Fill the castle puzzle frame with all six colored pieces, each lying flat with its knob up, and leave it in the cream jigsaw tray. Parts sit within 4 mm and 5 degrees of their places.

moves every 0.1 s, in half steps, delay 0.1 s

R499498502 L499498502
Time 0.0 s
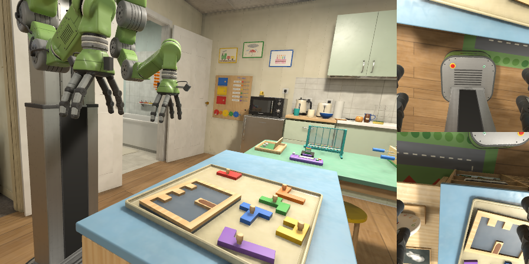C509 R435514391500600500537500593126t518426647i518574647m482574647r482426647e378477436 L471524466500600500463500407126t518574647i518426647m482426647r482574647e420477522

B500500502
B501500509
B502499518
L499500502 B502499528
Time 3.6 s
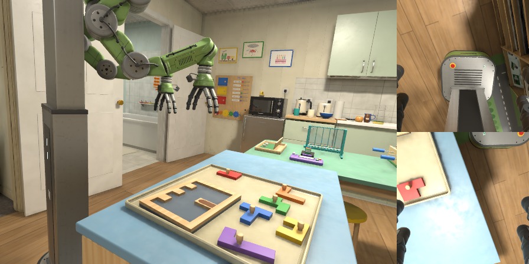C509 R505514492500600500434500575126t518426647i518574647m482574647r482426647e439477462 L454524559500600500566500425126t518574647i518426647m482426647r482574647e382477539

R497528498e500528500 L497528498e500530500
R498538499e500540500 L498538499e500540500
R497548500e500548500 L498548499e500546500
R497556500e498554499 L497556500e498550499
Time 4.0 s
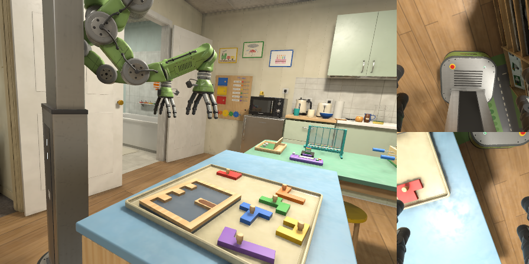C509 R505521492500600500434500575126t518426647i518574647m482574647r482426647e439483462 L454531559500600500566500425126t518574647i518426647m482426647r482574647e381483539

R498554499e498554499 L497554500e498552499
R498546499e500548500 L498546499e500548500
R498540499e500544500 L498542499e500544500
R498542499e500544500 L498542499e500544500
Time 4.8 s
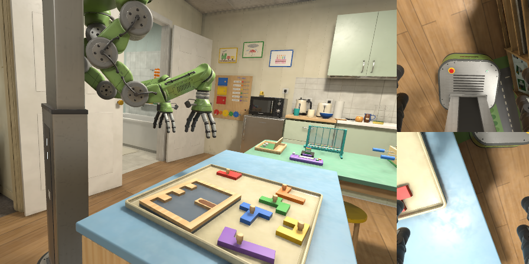C509 R505542492500600500434500575126t518426647i518574647m482574647r482426647e438503462 L454552559500600500566500425126t518574647i518426647m482426647r482574647e381502539

R497542500e500544500 L498542499e500544500
R498544499e500544500 L498544499e500544500
R498542499e500542500 L498542499e500544500
R498540499e500542500 L497540500e500542500
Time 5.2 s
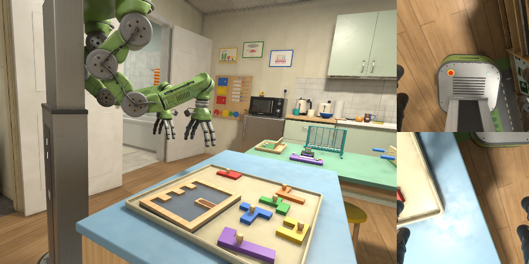C509 R505551492500600500434500575126t518426647i518574647m482574647r482426647e438513462 L454561559500600500566500425126t518574647i518426647m482426647r482574647e381512538

R497540500e500542500 L497540500e500542500
R498534499e500538500 L498536499e500540500
R498526499e503532500 L498526499e503534500
R498514499e503520500 L498512499e503520500
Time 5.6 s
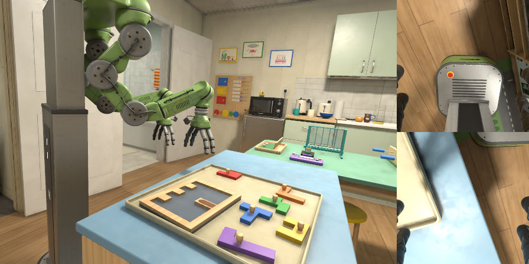C509 R505559492500600500434500575126t518426647i518574647m482574647r482426647e438521462 L454569559500600500566500425126t518574647i518426647m482426647r482574647e381521539

Re502508501
L498500499
hold
hold
hold
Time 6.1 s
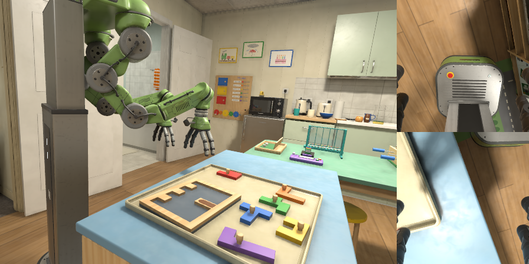C509 R504560492500600500434500575126t518426647i518574647m482574647r482426647e439524462 L454570559500600500566500425126t518574647i518426647m482426647r482574647e381523539

R501500498500504500500t500505500i500495500m500495500r500505500
R505500494500508500500t500511500i500489500m500489500r500511500
R511500488500516500500t500511500i500489500m500489500r500511500
R515498484500524500500t500509499i500489499m500489499r500511499
R520498480500530500500t500507500i500489500m500489500r500511500
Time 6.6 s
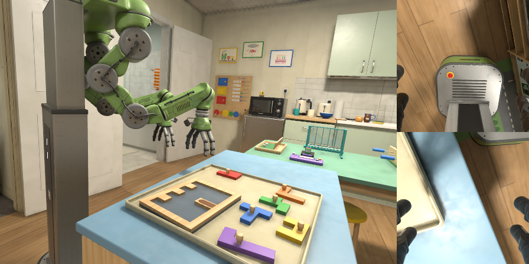C509 R506560491500600500439500579111t518436647i518564647m482564647r482436647e440524463 L454570559500600500566500425126t518574647i518426647m482426647r482574647e381523539

R524498478500534500500t500505500i500489500m500489500r500511500
R525500477500536500500t500506500i500488500m500488500r500512500
R524500475500538497500t500507500i500489500m500489500r500511500
R523498477500538497500t500508500i500489500m500489500r500511500
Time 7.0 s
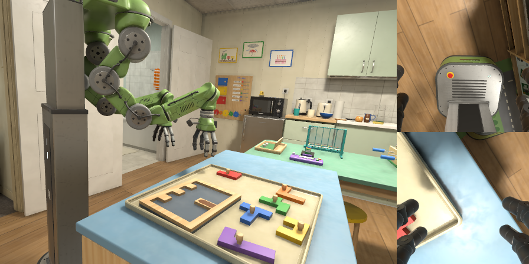C509 R511560487499600500459499591090t518444647i518550647m482550647r482450647e443524464 L454570559500600500566500425126t518574647i518426647m482426647r482574647e381523539

R523498477500536500500t500508500i500488500m500488500r500512500
R524498475500536500500t500508500i500488500m500488500r500512500
R522498474500536500500t500509500i500488500m500488500r500512500
R521498476498536499500t500509500i500488500m500488500r500512500
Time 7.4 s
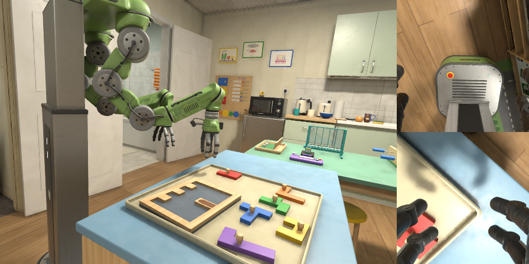C509 R516560482500600500486499599066t518454647i518537647m482537647r482463647e447526464 L454570559500600500566500425126t518574647i518426647m482426647r482574647e381523539

R521498476498536499500t500511500i500488500m500488500r500512500
R521500476500536500500t500512500i500493500m500493500r500507500
R521498476500536500500t500512500i500494500m500494500r500506500
R520498477500536500500t500512500i500496500m500496500r500504500
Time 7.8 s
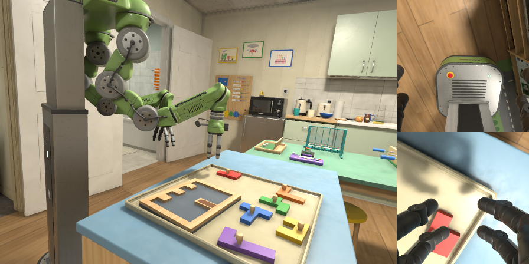C509 R521560477500600500512500599040t518467647i518523647m482523647r482477647e451526464 L454570559500600500566500425126t518574647i518426647m482426647r482574647e381523539

R520498477500536497500t500503499i500493498m500493498r500507498
R520500477500536497500t500511496i500481493m500481493r500519493
R518498476498536499500t500504500i500500501m500500501r500500501
R518498476500536500500t500508499i500493498m500493498r500507498
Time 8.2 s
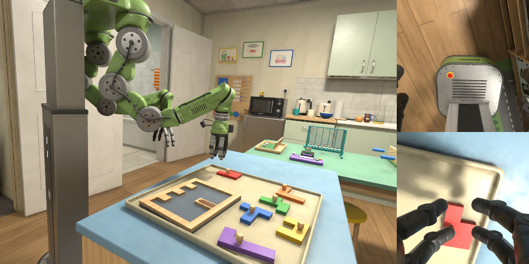C509 R526561472500600500538500593021t518478646i518514645m482514645r482486645e455526464 L454570559500600500566500425126t518574647i518426647m482426647r482574647e381523539

R518498476500536500500t500498502i500509503m500509503r500491503
R520498477500536500500t500498501
R520498477498536499500
R517498478498536499500
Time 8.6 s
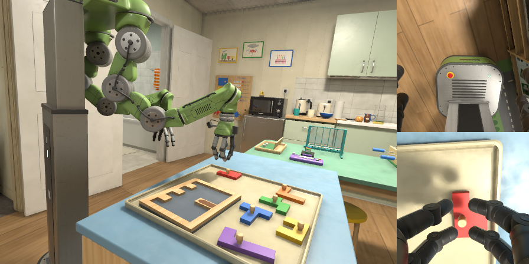C509 R530560467500600500561500579018t518481646i518516646m482516646r482484646e459526463 L454570559500600500566500425126t518574647i518426647m482426647r482574647e381523539

R517500478500536500500
R516500479501534498500i500501500m500501500r500499500
R515502481500532497500
R512502484498528499500
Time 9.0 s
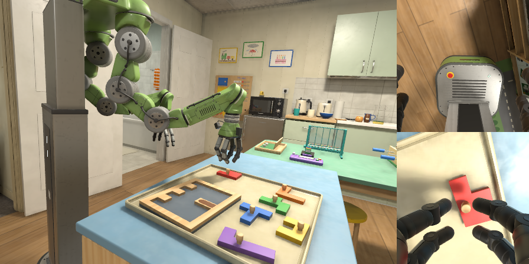C509 R534561462500600500579500561022t518481646i518519646m482519646r482481646e463526462 L454570559500600500566500425126t518574647i518426647m482426647r482574647e381523539

R508502489500520500500
R503502492500512500500
hold
hold
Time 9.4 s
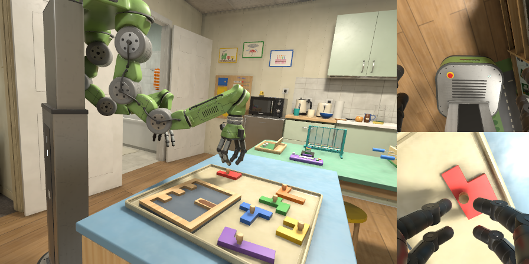C509 R537562460500600500588500548023t518481646i518519646m482519646r482481646e465527461 L454570559500600500566500425126t518574647i518426647m482426647r482574647e381523539

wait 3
R497498500
hold
hold
R498502499
R501508496
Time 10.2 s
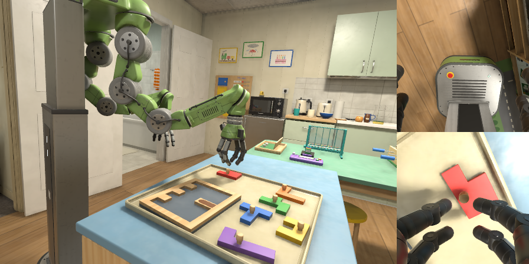C509 R537562460500600500588500547023t518481646i518519646m482519646r482481646e465527461 L454570559500600500566500425126t518574647i518426647m482426647r482574647e381523539

R504516495e500506500
R502524497e497504500
R501524498e493504500
R498522499t500503500i500498500m500498500r500502500e493508500
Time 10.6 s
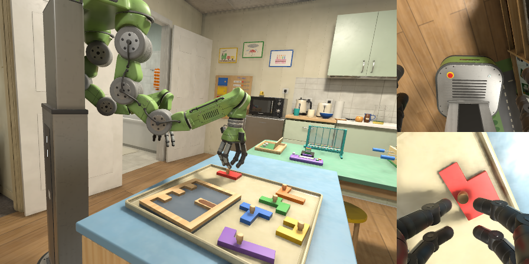C509 R538565459500600500588500547023t518481646i518519646m482519646r482481646e465528461 L454570558500600500566500425126t518574647i518426647m482426647r482574647e381523539

R497522500t500505500i500495500m500495500r500505500e491508498
R497520500e493510500
R497514500t500505500i500495500m500495500r500505500
R498510499t500505500i500495500m500495500r500505500
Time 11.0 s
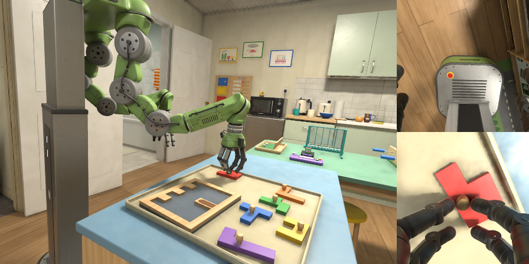C509 R538570459500600500588500547015t518485646i518516646m482516646r482484646e464529461 L454570559500600500566500425126t518574647i518426647m482426647r482574647e381523539

Rt500505500i500498500m500495500r500505500
Rt500499500i500501500m500495500r500505500
Rm500495500r500505500
Rt500499499m500495500r500505500
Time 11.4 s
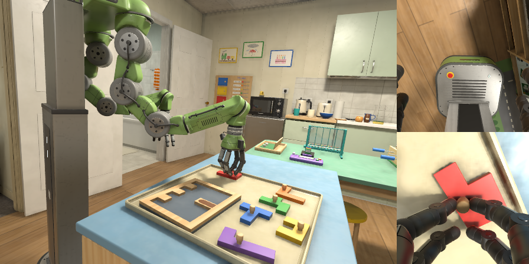C509 R538572459500600500588500547012t518487647i518515647m482510647r482490647e464530461 L454570558500600500566500425126t518574647i518426647m482426647r482574647e381523539

Rm500495500r500505500
Rt500505499i500493498m500495498r500505498
R497498500t500510496i500487495m500490494r500510494
Rt500513495i500482492m500485491r500515491
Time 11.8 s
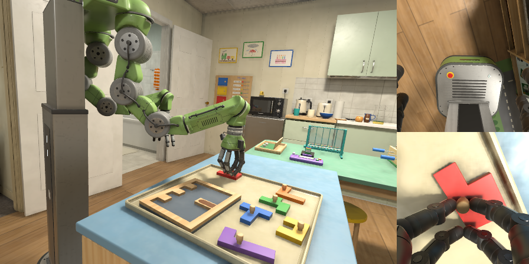C509 R538572459500600500588500547011t518487647i518514647m482506647r482494647e464530461 L454570559500600500566500425126t518574647i518426647m482426647r482574647e381523539

hold
Ri500483493m500486493r500514493
R497496500
R498484499
R498470499
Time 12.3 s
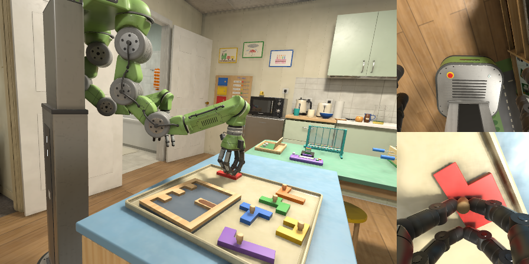C509 R538572459500600500588500547009t518488646i518513646m482505645r482495645e464530461 L454570559500600500566500425126t518574647i518426647m482426647r482574647e381523539

R497454498
R493444492
R484448475500502500500
R474460452
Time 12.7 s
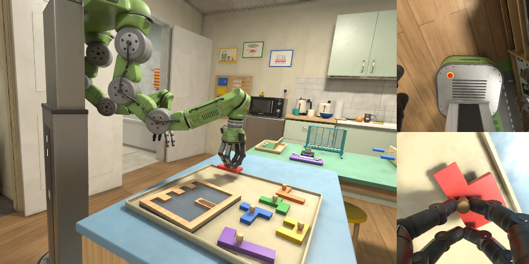C509 R537563458500600500588500547009t518488646i518513646m482505645r482495645e464526461 L454570559500600500566500425126t518574647i518426647m482426647r482574647e381523539

R460478424500502500500
R450492404500502500500
R443500394
R441500390499502502500
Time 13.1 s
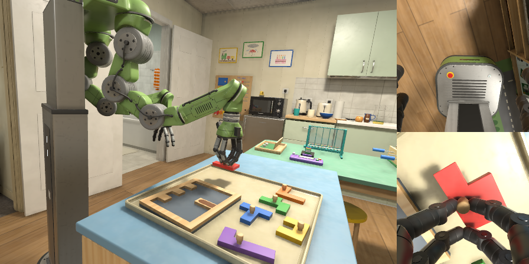C509 R530558444501600500589499546009t518488646i518513646m482505645r482495645e459523457 L454570559500600500566500425126t518574647i518426647m482426647r482574647e381523539

R441500390499504502500
R442500388
R440500387
R440498387497502500500
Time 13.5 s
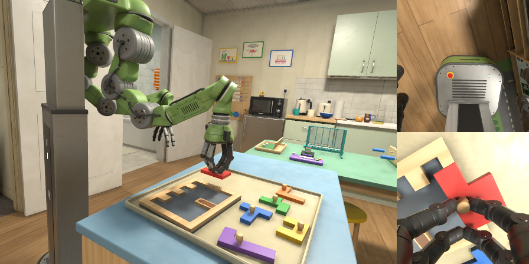C509 R518558421501600501590499544009t518488646i518513646m482505645r482495645e454522453 L454570559500600500566500425126t518574647i518426647m482426647r482574647e382523539

R440498387497504500500
R440500387
R441500390499502502500
R445500398499502502500
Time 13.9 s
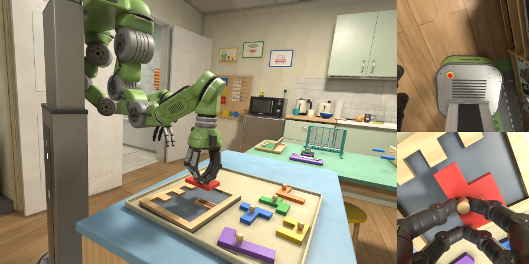C509 R506558397501600501590499543009t518488646i518513646m482505645r482495645e453520447 L454570558500600500566500425126t518574647i518426647m482426647r482574647e382523539

R454506415497502500500
R466514436
R479522461
R491528483
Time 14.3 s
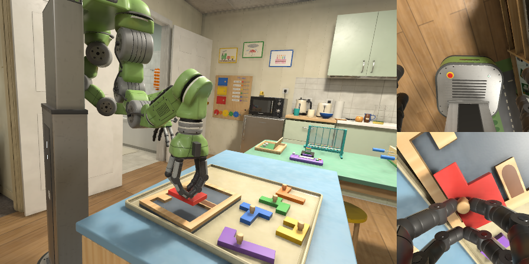C509 R497560379500600501591499542009t518488646i518513646m482505645r482495645e454520439 L454570558500600500566500425126t518574647i518426647m482426647r482574647e381523539

R496526495
R499518502
R499508502
hold
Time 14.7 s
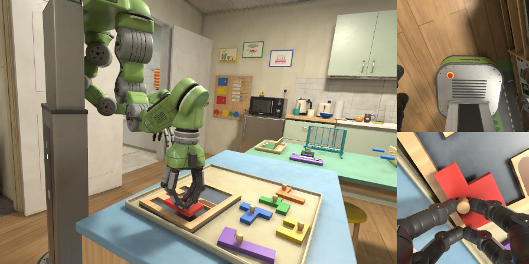C509 R495565377500600500591500542009t518488646i518513646m482505645r482495645e454523438 L454570558500600500566500425126t518574647i518426647m482426647r482574647e381523539

R498498499500502500500
hold
hold
R500500503
